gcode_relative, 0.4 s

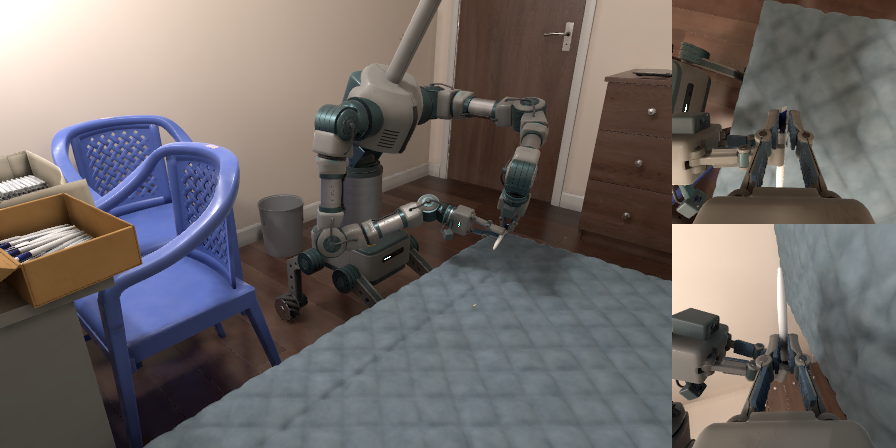R 529 17 119, 95 24 -18, -20 9 -98, 9. L 535 59 133, -26 42 -87, 96 24 -17, 12. Base. Camera 1068 -1167 691, -65 64 -40, 71 71 -2

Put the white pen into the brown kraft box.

T1 G91 G1 X0.0 Y0.0 Z0.0 A0.0 B0.0 C0.0 S0.0
T2 G91 G1 X2.0 Y-9.9 Z-2.4 A0.0 B0.0 C0.0 S0.0
